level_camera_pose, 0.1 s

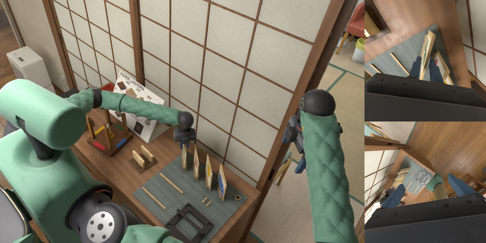R 374 712 569, 0 100 0, 9 0 -100, 110. L 56 1234 1021, 2 100 0, 99 -2 12, 22. Camera 1392, 3 71 70, 100 -4 0
R593678392500600500509500400110 L514809505502600500599498512022

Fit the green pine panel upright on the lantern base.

L514809505503600500599497512000
